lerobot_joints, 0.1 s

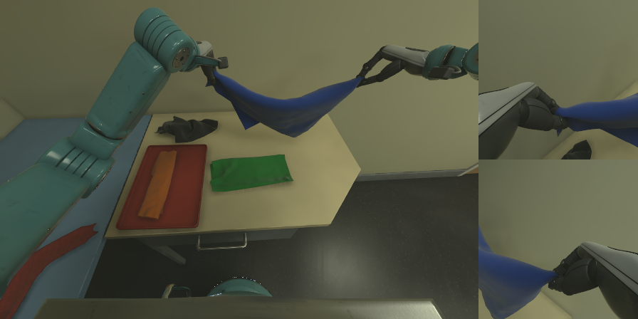R joints 79 66 -62 84 106 -40 -6, 623 -338 1110, 30 43 -85, 88 23 42, 0, tips 15 42 125, 23 50 125, 5 45 124. L joints 69 16 -42 98 20 -86 48, 632 77 1111, 34 -14 -93, -94 0 -34, 0, tips 15 -44 125, 23 -51 126, 5 -49 127. Torso joints 311. Base. Head 0 52. Camera 143 0 1360, 62 0 -78, 0 -100 0
{"right_j1.pos": 79.4, "right_j2.pos": 66.0, "right_j3.pos": -62.0, "right_j4.pos": 84.2, "right_j5.pos": 105.6, "right_j6.pos": -39.6, "right_j7.pos": -6.3, "right_grip.pos": 0, "right_thumb_x.pos": 15.0, "right_thumb_y.pos": 42.0, "right_thumb_z.pos": 124.6, "right_index_x.pos": 22.5, "right_index_y.pos": 49.5, "right_index_z.pos": 125.4, "right_middle_x.pos": 4.7, "right_middle_y.pos": 44.5, "right_middle_z.pos": 124.2, "left_j1.pos": 69.4, "left_j2.pos": 15.9, "left_j3.pos": -42.5, "left_j4.pos": 97.9, "left_j5.pos": 20.2, "left_j6.pos": -86.3, "left_j7.pos": 47.5, "left_grip.pos": 0, "left_thumb_x.pos": 15.1, "left_thumb_y.pos": -43.7, "left_thumb_z.pos": 125.2, "left_index_x.pos": 22.8, "left_index_y.pos": -51.0, "left_index_z.pos": 125.9, "left_middle_x.pos": 5.4, "left_middle_y.pos": -49.3, "left_middle_z.pos": 126.6, "t1.pos": 311.1, "forward.pos": 0.0, "left.pos": 0.0, "turn_left.pos": 0.0, "pan.pos": 0.0, "tilt.pos": 51.5}

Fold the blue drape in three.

{"right_j1.pos": 78.6, "right_j2.pos": 66.0, "right_j3.pos": -62.9, "right_j4.pos": 85.0, "right_j5.pos": 103.6, "right_j6.pos": -37.6, "right_j7.pos": -4.7, "right_grip.pos": 0, "right_thumb_x.pos": 18.3, "right_thumb_y.pos": 68.9, "right_thumb_z.pos": 112.0, "right_index_x.pos": 18.5, "right_index_y.pos": 30.8, "right_index_z.pos": 116.8, "right_middle_x.pos": 4.7, "right_middle_y.pos": 38.2, "right_middle_z.pos": 120.3, "left_j1.pos": 67.3, "left_j2.pos": 16.4, "left_j3.pos": -42.2, "left_j4.pos": 98.2, "left_j5.pos": 19.5, "left_j6.pos": -83.9, "left_j7.pos": 46.5, "left_grip.pos": 0, "left_thumb_x.pos": 18.5, "left_thumb_y.pos": -72.9, "left_thumb_z.pos": 111.8, "left_index_x.pos": 18.7, "left_index_y.pos": -31.6, "left_index_z.pos": 116.8, "left_middle_x.pos": 5.3, "left_middle_y.pos": -37.1, "left_middle_z.pos": 119.7, "t1.pos": 310.6, "forward.pos": 0.1, "left.pos": -0.1, "turn_left.pos": 0.0, "pan.pos": 0.0, "tilt.pos": 51.5}
